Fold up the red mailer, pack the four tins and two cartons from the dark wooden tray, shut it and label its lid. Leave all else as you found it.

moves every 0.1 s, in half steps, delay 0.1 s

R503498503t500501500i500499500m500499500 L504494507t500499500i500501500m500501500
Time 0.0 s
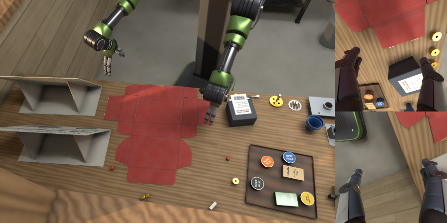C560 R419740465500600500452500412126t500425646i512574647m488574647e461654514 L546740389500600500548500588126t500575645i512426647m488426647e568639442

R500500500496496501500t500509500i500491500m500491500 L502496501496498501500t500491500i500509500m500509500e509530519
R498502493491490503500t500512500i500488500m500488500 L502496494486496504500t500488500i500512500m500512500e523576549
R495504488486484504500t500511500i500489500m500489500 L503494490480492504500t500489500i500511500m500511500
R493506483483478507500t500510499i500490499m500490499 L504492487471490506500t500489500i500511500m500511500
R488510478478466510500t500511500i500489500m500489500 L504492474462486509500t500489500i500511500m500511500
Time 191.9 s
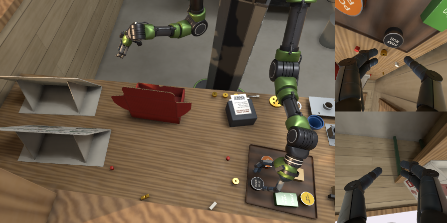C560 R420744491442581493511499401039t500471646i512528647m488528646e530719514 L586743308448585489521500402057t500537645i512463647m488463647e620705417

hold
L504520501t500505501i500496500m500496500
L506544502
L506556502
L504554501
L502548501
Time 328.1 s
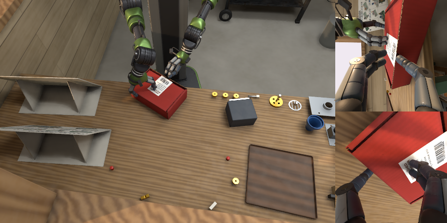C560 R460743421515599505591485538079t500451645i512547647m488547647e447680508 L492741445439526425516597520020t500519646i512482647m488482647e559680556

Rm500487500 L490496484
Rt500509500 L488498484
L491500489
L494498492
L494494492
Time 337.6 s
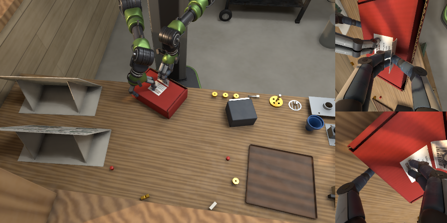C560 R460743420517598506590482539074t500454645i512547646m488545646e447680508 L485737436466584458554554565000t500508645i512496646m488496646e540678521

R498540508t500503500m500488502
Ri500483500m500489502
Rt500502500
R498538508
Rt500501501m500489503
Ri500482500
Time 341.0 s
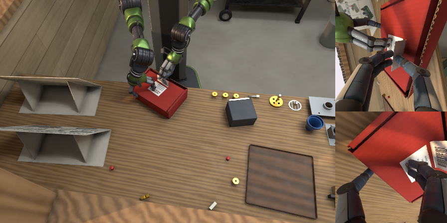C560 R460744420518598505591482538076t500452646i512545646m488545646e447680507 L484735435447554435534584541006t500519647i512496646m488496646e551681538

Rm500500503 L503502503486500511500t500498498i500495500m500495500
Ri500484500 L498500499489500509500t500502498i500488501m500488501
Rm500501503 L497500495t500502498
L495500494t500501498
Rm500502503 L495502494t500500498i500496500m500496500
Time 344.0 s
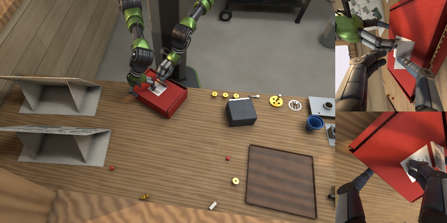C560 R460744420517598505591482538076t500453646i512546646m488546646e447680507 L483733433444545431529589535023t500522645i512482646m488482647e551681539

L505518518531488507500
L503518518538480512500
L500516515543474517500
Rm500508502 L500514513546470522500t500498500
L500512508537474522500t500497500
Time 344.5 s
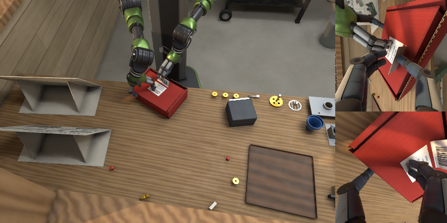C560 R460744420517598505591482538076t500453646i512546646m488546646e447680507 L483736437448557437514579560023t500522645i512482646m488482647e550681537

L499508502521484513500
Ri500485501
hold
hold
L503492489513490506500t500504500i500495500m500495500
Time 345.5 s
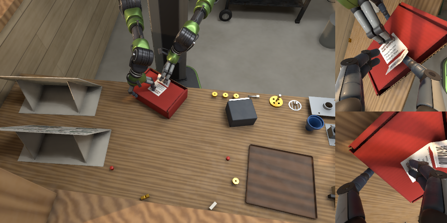C560 R460744420517598505591482538077t500453646i512547647m488546647e447680507 L485735434455570445480552583059t500539645i512462647m488462647e547680528

Ri500484500 L520518496554442521500
L519516499550442521500
Ri500483500 L517514505539444522500
L517514507530450524500
L511510505518466518500
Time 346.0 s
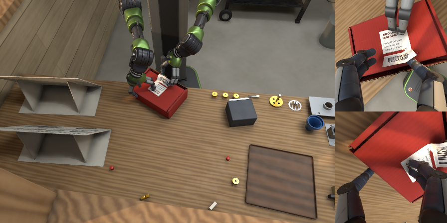C560 R460744420518598505591482538077t500453646i512547647m488546647e447680507 L489739434464582456437514577065t500542645i512459647m488459647e548680527

hold
hold
hold
Ri500483500 L498504501495496509500
L493504508490490518500
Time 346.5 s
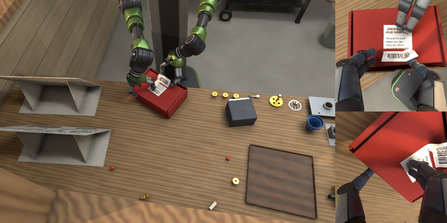C560 R460744420517598505591482538077t500453646i512547646m488546647e447680507 L490739435463582456429506570065t500542645i512459647m488459647e548680529

L486504519488492519500
L478502525492494514500
L467500526498498506500
L461496524504496499500
Rm500508501 L460496523509496497500
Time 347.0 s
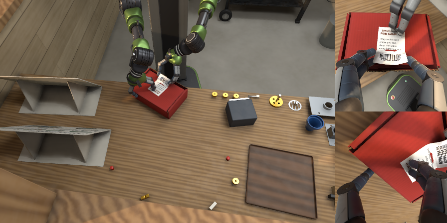C560 R460744420517598505591482538077t500453646i512546646m488546647e447680507 L485739440458575450425502566065t500542645i512459647m488459647e550681536

L462496522509496497500
L474496515507498498500
L488498507
Rm500501501
Rm500499501
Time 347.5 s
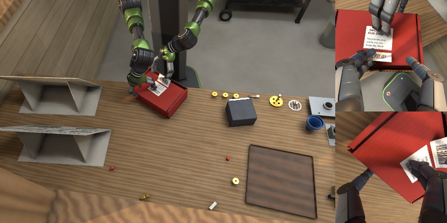C560 R460744420517598506591482538080t500452646i512546645m488553647e447680507 L479739444461579452423500564066t500542645i512459647m488459647e550681536

Ri500484503m500497501 L499502498
Rm500496501
Rm500495500
Rt500501499m500493500 L493502502t500509500i500492500m500492500
Ri500484503m500492500 L483502509t500517500i500483500m500483500
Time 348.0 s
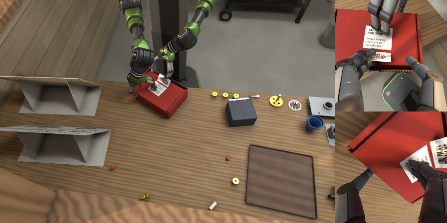C560 R460744420517598506591482538080t500452646i512546645m488553647e447680507 L479739444460579452423500564066t500542645i512459647m488459647e550681536

Rm500492500 L472502517t500521500i500479500m500477500
Rt500501500i500485504m500491500 L467502519t500519500i500482500m500481500
Rm500491500 L471502514i500488500m500489499
Rm500490500 L480504504502500499500
Ri500486504 L489506497505500497500
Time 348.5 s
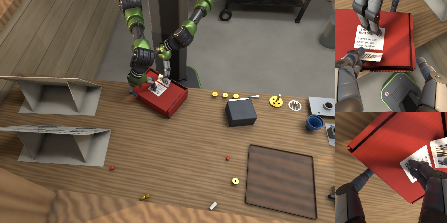C560 R460744420517598506591482538077t500452645i512545646m488548647e447680507 L473739447461579452423500564117t500568646i512434647m488434647e549681536

Rm500492500 L492508491506500495500
L494508492
Rt500501501
Ri500487503
hold
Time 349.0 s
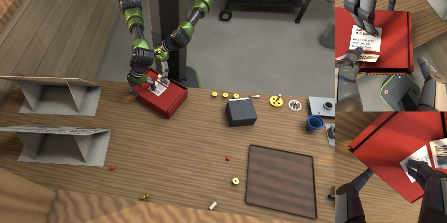C560 R460744420517598506591482538076t500453646i512546647m488545646e447680507 L472740446462581454423500564119t500569646i512432647m488433647e548681534

hold
L501502498488500511500
L502502501477500520500
Ri500487503m500495501 L503502503471500527500
Ri500488503 L504502501471500527500
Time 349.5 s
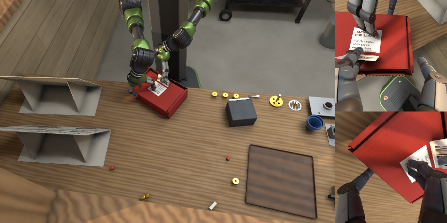C560 R460744420517598506591482538076t500453646i512546647m488545646e447680507 L472740447455571446423500564119t500569646i512432647m488432646e551681539

Ri500488502 L504500499472500525500
Rt500501499m500496500 L502498499472500523500
L501496498473500519500i500500499
Ri500489502 L499492496476500516500
Rm500497501 L500492494482500511500
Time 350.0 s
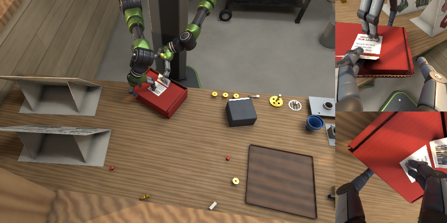C560 R460744420517598506591482538075t500453645i512545646m488545646e447680507 L473740448445551434423499564118t500569646i512433647m488433647e554681544

L498490493
Lm500499500
Ri500490502m500497501
Li500498499
Li500497499
R499538510t500500501 L496490493492504498500
Ri500490503m500498502 L496486493492504500500
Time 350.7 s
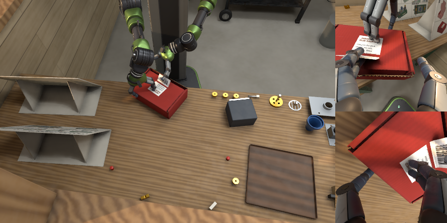C560 R460744420517598506591482538076t500453645i512546646m488546646e447680507 L473740448444548432422497563118t500569646i512434647m488433647e554681545

R499540510 L496484493490504499500i500497500m500499500
L494484492489502501500m500499500
R499542510i500490502m500498501 L495482490487502500500i500497500
L495480490
L497482491486504498500i500498499
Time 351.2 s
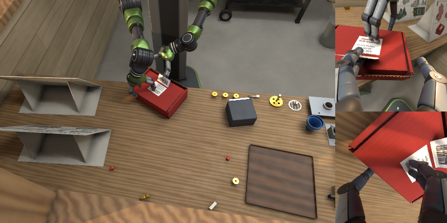C560 R460744420518598506591482538076t500453646i512547647m488546646e447680507 L473739448442545432422496563120t500569646i512432647m488432647e554681545

hold
hold
L495484490
hold
Rm500497502
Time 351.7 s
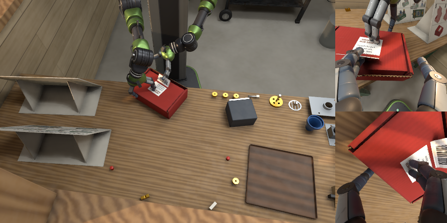C560 R460744420518598506591481538076t500453646i512547646m488546646e447680507 L473739448442544431422496563119t500569646i512433647m488432647e554681546

R501542511 L495484490489504497500
R501544511 L495482490486504498500i500497498m500501500
Ri500490503 L495480490
R501546511 L495478488486504498500m500501500
L493478488485504500500
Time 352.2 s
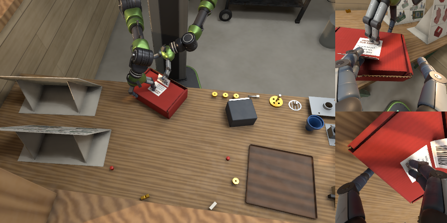C560 R460744420518598506590481538077t500453646i512547646m488546646e447680507 L473738448442543431422495563119t500569646i512433647m488431646e554681546

R501546511 L493478488484504499500m500502500
hold
L495482490i500496499
Lm500503501
R501546511 Li500496499
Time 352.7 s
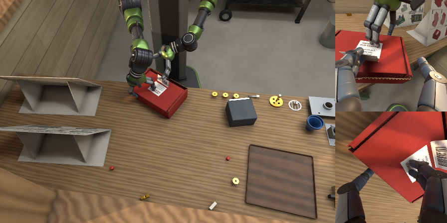C560 R460744420519598506590481538077t500453646i512547646m488547646e447680507 L472737447440539430423496563120t500569646i512433646m488431646e554681545

Ri500489503 Lm500503501
L501492498493502494500
L502500501502502488500i500501500
L502506501512500481500i500502501
Rm500496502 L503518503525500474500i500502501m500499500
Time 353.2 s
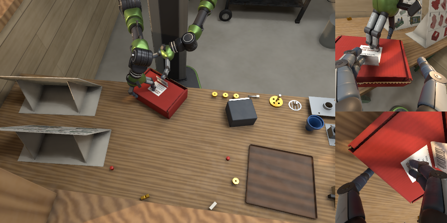C560 R460744420519598506590480538077t500453646i512547646m488547646e447680506 L472735447441540430424499565119t500569646i512430646m488434647e554681545

Ri500488502 L502514499530500471500i500502501
L502512494534500471500
L500510492535500469500
L497510491534500471500
Rm500496502 L495512488531500472500
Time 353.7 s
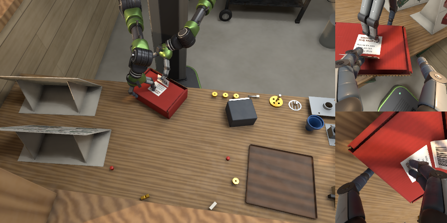C560 R460744420519598506590481538077t500453646i512547646m488547646e447680507 L472738448452567443424500564119t500569646i512432647m488433647e552681540

L495512488528500477500
L495510488522500484500
L497508491514500489500
L498508493505500497500
L499504496491500508500
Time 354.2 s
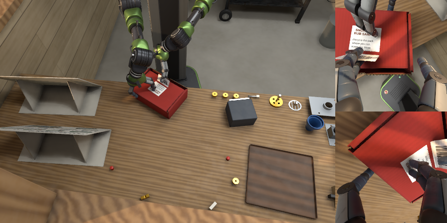C560 R460744420519598506590480538077t500453646i512547646m488547646e447680507 L471740446463581456423500564119t500569646i512432647m488433647e547681533

Ri500488502 L501502498483500516500
L502502499483500514500
hold
L502500494
hold
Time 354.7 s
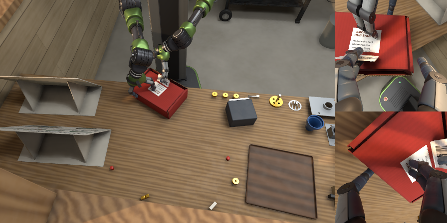C560 R460744420519598506590481538076t500453646i512547646m488546646e447680507 L471740447457574449423500564119t500569646i512433647m488433647e550681537

hold
L500500494492500506500
L498498493486500512500
L498494493481500515500
L497490491481500515500
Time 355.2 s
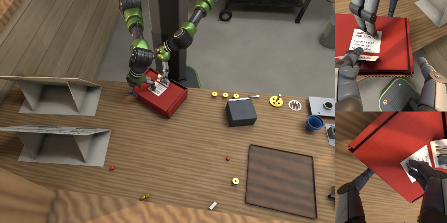C560 R460744420519598506590481538076t500453646i512546646m488546646e447680507 L471740447454570445423500564119t500569646i512433647m488433647e551681539

L495486488481502513500
L494482486482502511500
Ri500488503 Lm500500499
hold
Ri500489503 L491484487490504499500i500499499
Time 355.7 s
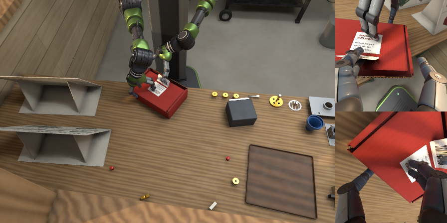C560 R460744420519598506590481538076t500453646i512546646m488545646e447680507 L472740446449561439422497563119t500569646i512433647m488433647e552681542

L493484488m500499500
Rt500500499
Ri500490503m500498503
R500548513 L492484485490504499500
L490480484487506500500i500498500
